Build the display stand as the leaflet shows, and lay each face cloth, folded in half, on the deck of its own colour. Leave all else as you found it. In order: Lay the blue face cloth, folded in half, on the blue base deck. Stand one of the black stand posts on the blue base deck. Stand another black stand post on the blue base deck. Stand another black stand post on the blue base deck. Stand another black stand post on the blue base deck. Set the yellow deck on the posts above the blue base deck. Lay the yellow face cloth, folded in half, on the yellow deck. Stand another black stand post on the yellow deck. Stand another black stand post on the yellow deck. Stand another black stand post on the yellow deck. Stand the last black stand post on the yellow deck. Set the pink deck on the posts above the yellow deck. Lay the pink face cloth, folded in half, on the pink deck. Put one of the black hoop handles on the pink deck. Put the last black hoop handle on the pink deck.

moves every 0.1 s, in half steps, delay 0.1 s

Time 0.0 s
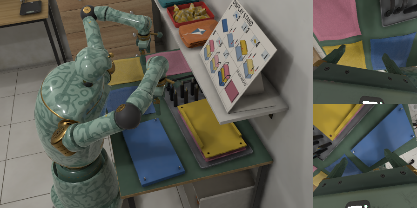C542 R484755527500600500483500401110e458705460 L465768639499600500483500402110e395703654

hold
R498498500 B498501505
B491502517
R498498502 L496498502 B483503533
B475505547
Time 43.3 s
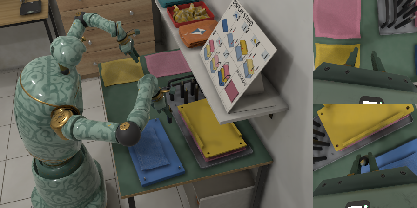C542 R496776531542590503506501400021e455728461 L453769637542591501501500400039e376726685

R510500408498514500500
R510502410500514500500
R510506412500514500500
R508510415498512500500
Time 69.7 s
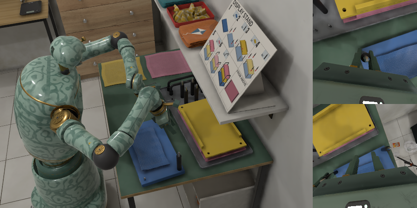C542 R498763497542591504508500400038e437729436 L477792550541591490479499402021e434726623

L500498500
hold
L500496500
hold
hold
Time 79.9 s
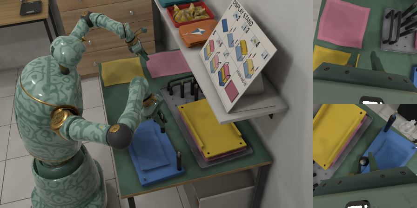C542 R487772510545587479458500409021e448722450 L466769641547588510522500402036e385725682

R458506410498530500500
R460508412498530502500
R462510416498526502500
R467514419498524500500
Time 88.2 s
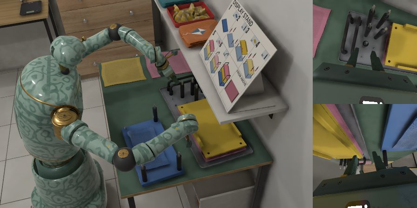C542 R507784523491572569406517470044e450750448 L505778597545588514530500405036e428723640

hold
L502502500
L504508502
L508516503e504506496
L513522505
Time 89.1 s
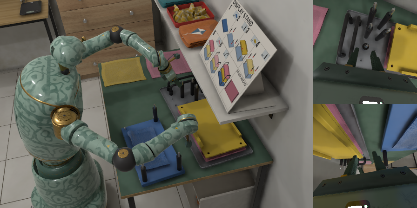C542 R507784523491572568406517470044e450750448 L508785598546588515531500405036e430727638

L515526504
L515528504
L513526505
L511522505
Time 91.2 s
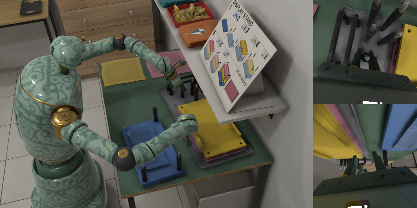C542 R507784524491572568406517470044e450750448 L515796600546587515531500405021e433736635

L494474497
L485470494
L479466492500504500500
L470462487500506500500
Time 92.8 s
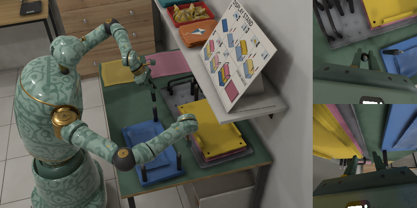C542 R507784524491572568406517470044e450750448 L474778577547587488474500403020e422721651

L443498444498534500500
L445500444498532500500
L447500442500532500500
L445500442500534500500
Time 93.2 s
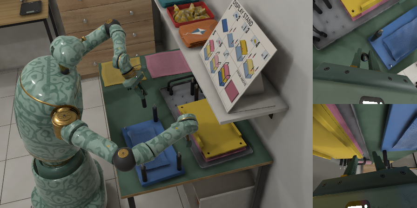C542 R507784524491572568406517470044e450750448 L462777565543587476451500413020e423722649

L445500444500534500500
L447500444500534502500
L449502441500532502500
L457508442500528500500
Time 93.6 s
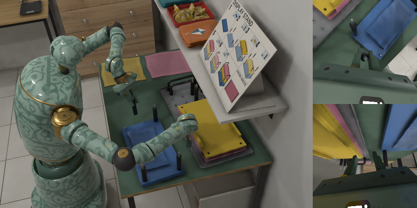C542 R507784524491572568406517470044e450750448 L451777554536587467432500426020e426722644

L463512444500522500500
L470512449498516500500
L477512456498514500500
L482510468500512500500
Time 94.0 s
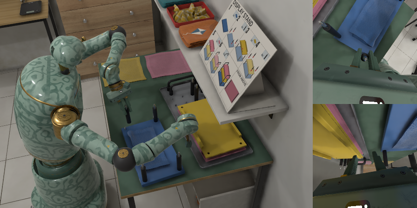C542 R507784523491572568406517470044e450750448 L442780540529587461420500440020e431724635

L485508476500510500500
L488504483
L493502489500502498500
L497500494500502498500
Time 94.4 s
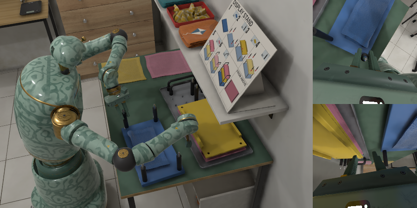C542 R507784524491572568406517470044e450750448 L440782535526587459416500445020e433726630

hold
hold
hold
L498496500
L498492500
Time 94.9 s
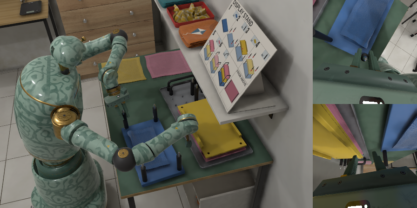C542 R507784524491572568406517470044e450750448 L440782535527587459416500446020e433726629

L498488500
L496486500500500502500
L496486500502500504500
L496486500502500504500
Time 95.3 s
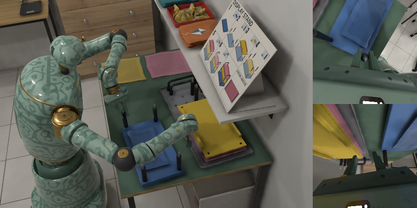C542 R507784524491572568406517470044e450750448 L439780535526587459416500446020e432725629

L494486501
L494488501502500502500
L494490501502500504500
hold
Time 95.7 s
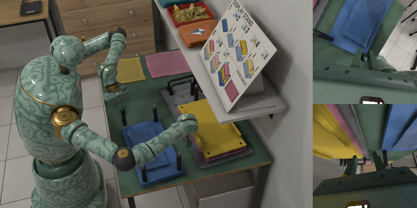C542 R507784524491572568406517470044e450750448 L439777535524589460416499446020e432722629

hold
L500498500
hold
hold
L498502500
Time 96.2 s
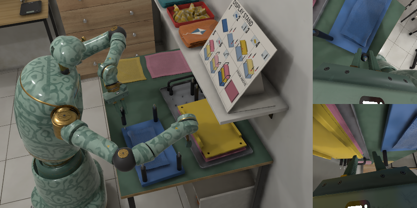C542 R507784524491572568406517470044e450750448 L438776535523589461416498446020e432722629

L498506500
L500512500
L500514500
L498514500
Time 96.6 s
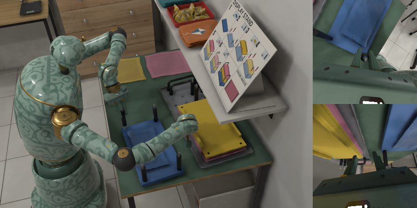C542 R507784524491572568406517470044e450750448 L439779535523589461416498446020e432723629

L498514500
L500512500
L500510500
L498510498
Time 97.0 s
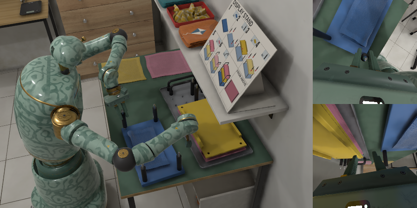C542 R507784524491572568406517470044e450750448 L439782535523589461416498446020e433725628

L498510498
L498508500
L498504500
hold
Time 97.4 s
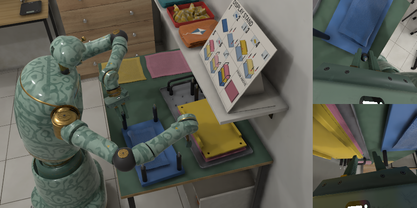C542 R507784524491572568406517470044e450750448 L439784535523589461416498446020e433726628

hold
L500502500
L500504500
L498506500
L498508500
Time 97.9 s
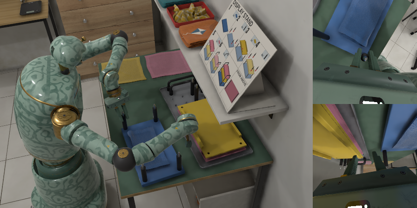C542 R507784524491572568406517470044e450750448 L439785535523589461416498446020e433727628

L498508500
L500506500
L500504498
L500504500
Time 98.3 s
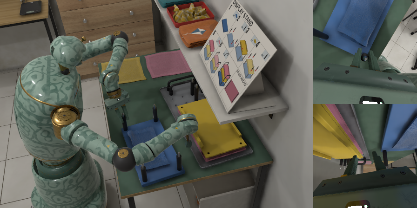C542 R507784524491572568406517470044e450750448 L439786535523589461416498446020e434728628

hold
hold
L498502500
L498500500500500500515
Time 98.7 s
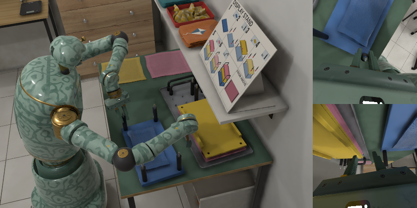C542 R507784524491572568406517470044e450750448 L439786535523589461416498446020e434728628

hold
hold
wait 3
R500500502 L498494502
R504502504502500500500 L496488504
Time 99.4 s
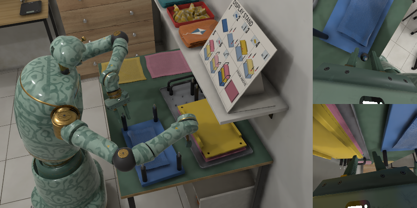C542 R507784524491572568406517470044e450750448 L439787535523589461416498446035e434728628

R511502505 L495480507
R515502506 L493472509
R519504510500498498500 L491466513
R521506512 L489464513
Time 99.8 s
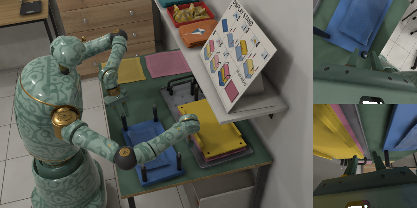C542 R510785525491572569406517470044e451750451 L438782536523589461416498446035e433725630

R523506511500500498500 L489462513
R523504509 L490462515
R521504510502500498500 L492464519
R517506508 L495470525500502498503
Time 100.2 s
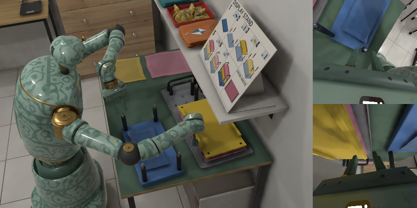C542 R515786527491572569407518469044e455751456 L436774540523589461416498446035e430719633

R513506507500500502500 L498482536496504496500
R506506503498502504500 L503496548491504495500
R502506504496500504500 L506502556489506495500
R500506500497500506500 L507504558489506495505
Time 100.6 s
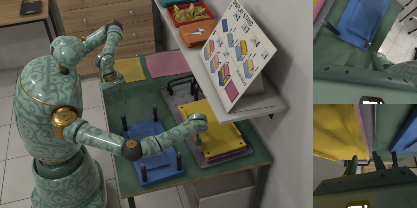C542 R518788528490571569406517469044e457751461 L436770548524587457415498448038e426720643

R500506500499500506500 L507506558489506495500
R500506500499500506500 L507508560489506493500
R500506500497500506500 L507506560489506493500
R498506500497500506500 L507506560489506495505
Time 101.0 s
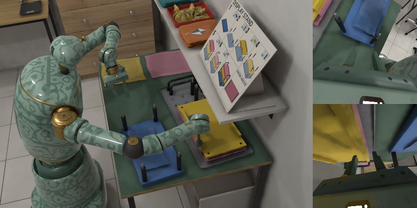C542 R518790529487572568406512469044e458751464 L437772561526581448412497452043e417731661

R498506500499500506500 L507506558489506495500
R500506500499500506500 L507508558491506495500
R500506500498500504500 L507506560491506495503
R500506500498500504500 L505506560489506495505
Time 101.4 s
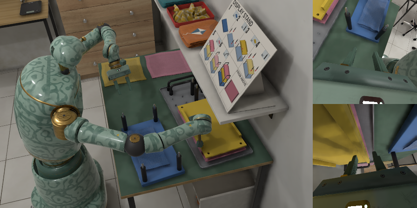C542 R518792529483572567405507469044e459751467 L439773574527576441410498456048e403741675

R500506500499500506500 L504504556489506493500
R500506502499500506500 L506504550491504495500
R498504500498500504500 L504504540494504497500
R498504498498500502500 L503504530494504497500
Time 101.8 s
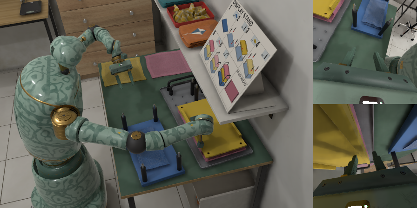C542 R519793529480572566405502469044e460751471 L441774586528570434408498460053e388747683

R500502500498500502500 L502502520
L499500512498500498500
R498500500
hold
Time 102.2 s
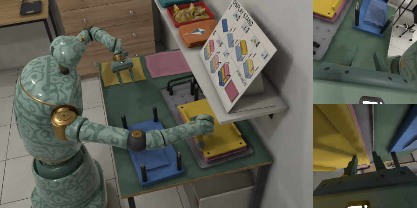C542 R519794529479573565405500469044e461751472 L441775591528567431408499462053e382748685

hold
R500500500500500500460
R500500500500500500460
R498500500500500500476
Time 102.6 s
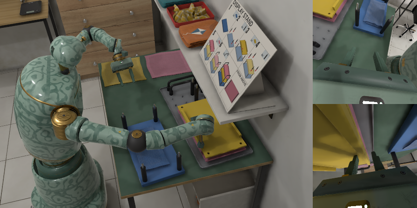C542 R519794529479573565405501469024e461751472 L441775591528567431408499462053e381749685

hold
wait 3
R498498498
R498494498500500498500
R498492498502500496500
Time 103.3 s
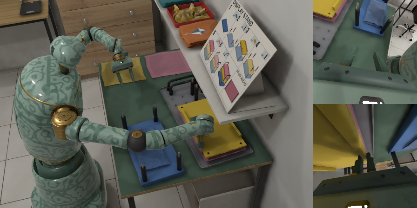C542 R519794529479573565405500469012e461751472 L441775591528567431408499462053e382749685

R498488500501500494500
R498488500
R498488500502500496500
R498490500503500494500
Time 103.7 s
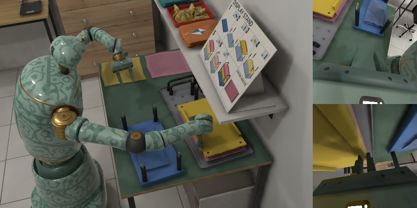C542 R518792529480573565405502469012e460751470 L441775591528567431408499462053e382749685

R498488498
R498490498502500496500
R500492500502500496500
hold
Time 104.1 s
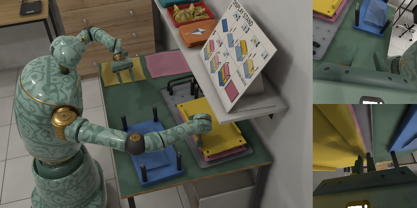C542 R518791529482573566405505469012e460750467 L441775591528567431408499462053e382749685

hold
R496496498
R492496497
R485494494
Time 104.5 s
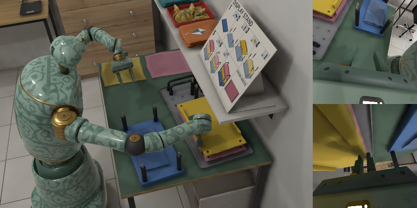C542 R517791529482573566405505469012e459750467 L441775591528567431408499462053e382749685

R477494493
R469492489
R462490488
R458490487502498500500
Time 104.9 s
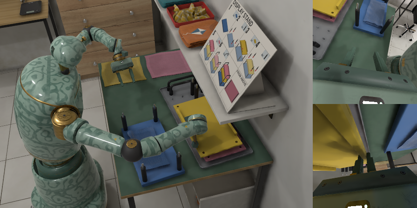C542 R512790527482573566405505469012e456751460 L441775591528567431408499462053e382749685

R458488487
R464484488500500500500
R471478489
R481468492
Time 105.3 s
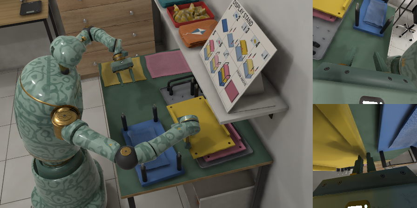C542 R504788524481573566405504469012e452751451 L441775591528567431408499462053e382749685

R489458495
R494452499
R496450500
R498450498
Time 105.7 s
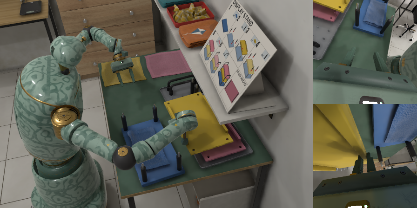C542 R501779523481573566405504469012e450748449 L441775591528567431408499462053e382749685

R498450498
R494452499
R490456497502498498500
R481464492
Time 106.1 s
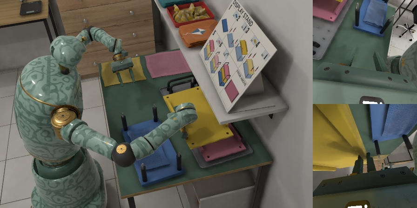C542 R500769523481573566405504469012e450744449 L441775591528567431408499462053e382749685

R470476485
R458486481
R449492480 L498498500
R447496478
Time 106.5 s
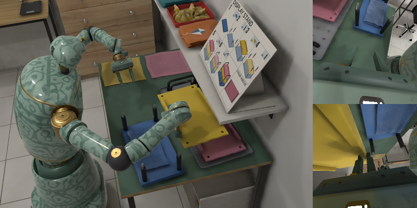C542 R493765519481573566405504468012e447742444 L441775591528567431408499462053e382749685

R449498476
R449496476e464496464
R447496478e462494466
R447496478502498500500
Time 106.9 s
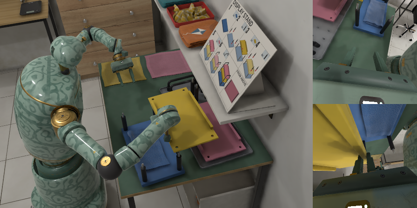C542 R483765515481573566405504468012e438743435 L441775591528567431408499462053e382749686

R447496476
R449498478
R449498478
R449498480
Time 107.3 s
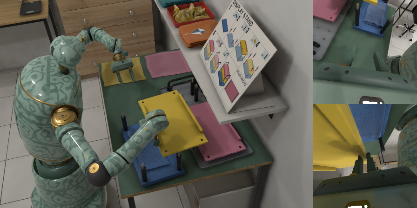C542 R470765509480572566405503468012e429743428 L441775591528567431408499462053e381748685

R452498481
R454500483
R454500483500498500500
R456500485
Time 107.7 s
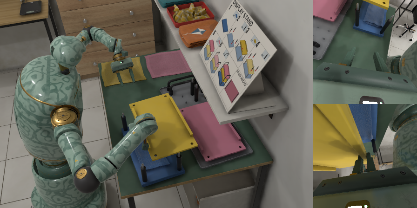C542 R459766505480572566406503467012e419743422 L441775591528567431408499462053e381748685

R460500486
R466500488
R471500489
R477500491
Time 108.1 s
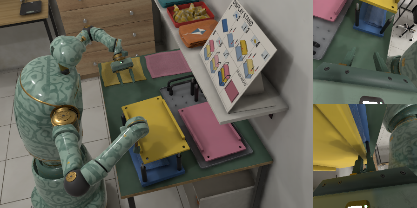C542 R451766502479572566406502467012e411742419 L441775591528567431408499462053e381748685

R483498494500500498500
R487498495
hold
R496498498
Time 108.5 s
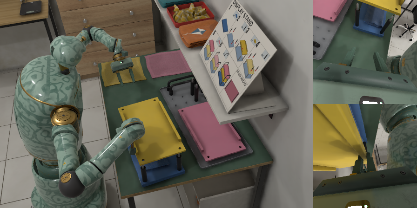C542 R448767501479573565406502467012e407742417 L441775591528567431408499462053e381748685

hold
hold
R500496500
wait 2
R500498500
R498500500
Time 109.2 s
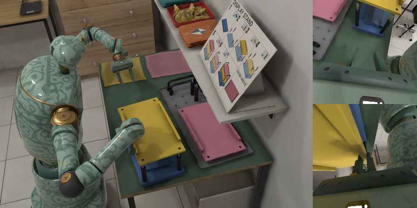C542 R447767501479573565406502467012e407742417 L441775591528567431408499462053e381748685

R498502500
R498504498
R498504498
R498504500502500500500
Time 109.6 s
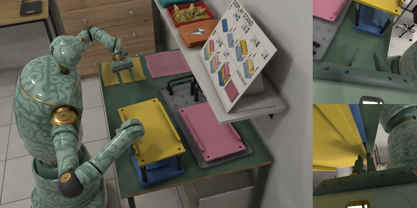C542 R447768501479573565406502467012e406742417 L441775591528567431408499462053e381748685

R498504500
R498502498
R498500498500502498500
R498500500
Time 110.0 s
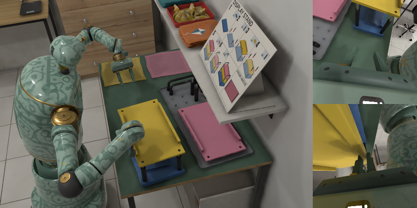C542 R447769501478572566406501467012e406742417 L441775591528567431408499462053e381748685

hold
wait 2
R498498500
R498500500502498498500
R498500498
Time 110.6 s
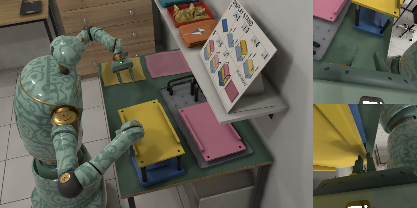C542 R447770501478572565405501468012e406742417 L441775591528567431408499462053e381748685

R498502498
R498502500
R500502500
R500502500
